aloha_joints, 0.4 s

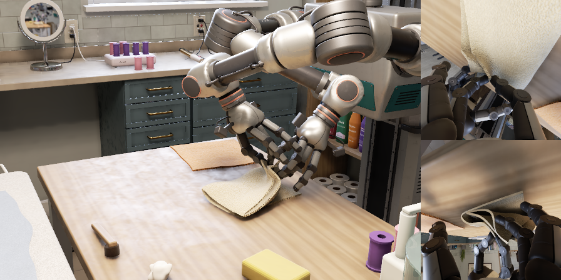R joints 96 -18 -111 118 65 -101 63, 394 133 42, 60 -14 -78, 26 97 2, 90, tips 0 -92 135, 23 61 147, 0 15 147, -23 45 147. L joints 104 16 -119 89 -64 95 -8, 439 124 71, -36 36 -86, 23 -86 -46, 0, tips 0 8 146, 23 -78 145, 0 -10 147, -23 -87 141. Torso joints 654. Base. Camera 1076 1087 506, -43 -84 -32, -89 45 1
[1.821, 0.275, -2.083, 1.548, -1.109, 1.657, -0.132, 0.00, 0.000, 0.008, 0.146, 0.023, -0.078, 0.145, 0.000, -0.010, 0.147, -0.023, -0.087, 0.141, 1.670, -0.319, -1.934, 2.052, 1.143, -1.765, 1.102, 0.71, 0.000, -0.092, 0.135, 0.023, 0.061, 0.147, 0.000, 0.015, 0.147, -0.023, 0.045, 0.147, 0.654, 0.000, 0.000, 0.000]

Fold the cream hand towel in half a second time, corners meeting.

[1.821, 0.276, -2.083, 1.550, -1.109, 1.653, -0.127, 0.00, 0.000, -0.022, 0.127, 0.023, -0.078, 0.145, 0.000, 0.033, 0.116, -0.023, -0.081, 0.144, 1.658, -0.320, -1.955, 2.043, 1.127, -1.754, 1.104, 0.71, 0.000, -0.092, 0.135, 0.023, 0.056, 0.146, 0.000, 0.015, 0.147, -0.023, 0.046, 0.147, 0.654, 0.000, 0.000, 0.000]
